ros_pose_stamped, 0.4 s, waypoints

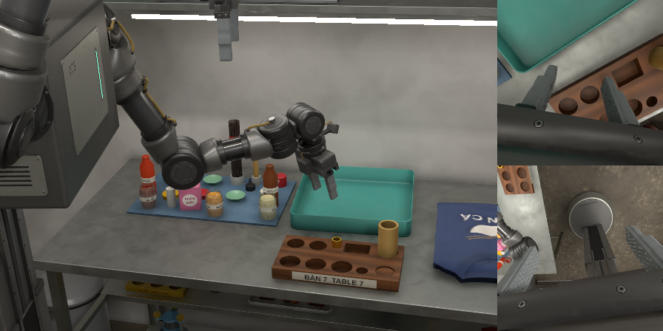R 385 33 656, 0 0 -100, 0 -100 0, 110. L 553 465 153, 22 16 -96, 61 -79 1, 57. Base. Camera 531 -1203 1004, -9 90 -42, 100 8 -5
right_pose: {position: {x: 0.3852, y: 0.0327, z: 0.6565}, orientation: {x: 1.000, y: 0.000, z: -0.001, w: 0.000}}
right_gripper: {position: 0.1100}
left_pose: {position: {x: 0.5528, y: 0.4649, z: 0.1526}, orientation: {x: -0.938, y: -0.318, z: -0.131, w: 0.040}}
left_gripper: {position: 0.0571}
base: {forward: 0.0000, left: 0.0000, turn_left: 0.000}

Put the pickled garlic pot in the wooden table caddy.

right_pose: {position: {x: 0.3849, y: 0.0327, z: 0.6566}, orientation: {x: 1.000, y: 0.000, z: 0.000, w: 0.000}}
left_pose: {position: {x: 0.4265, y: 0.5609, z: 0.1155}, orientation: {x: -0.846, y: -0.526, z: -0.070, w: 0.044}}
base: {forward: 0.0002, left: 0.0000, turn_left: 0.000}
